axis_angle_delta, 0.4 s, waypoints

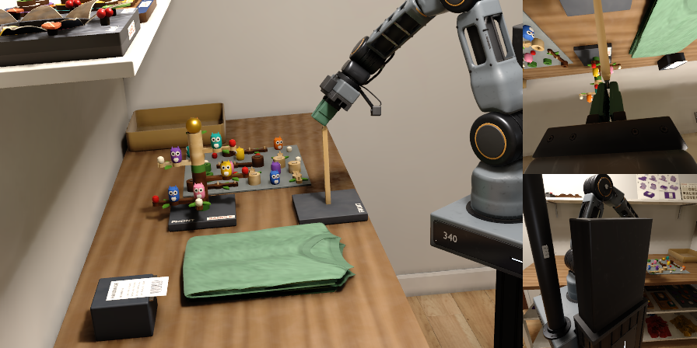R 158 -454 1072, 59 -32 -74, 47 88 0, 5. Base. Camera 1385 858 1594, -58 -74 -34, -77 64 -8

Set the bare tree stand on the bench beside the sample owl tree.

position: 0.1 0.0 -0.1; rotation: 0.23 0.97 -0.04 0.3; gripper: 2.6
base: 0.0 0.0 0.0
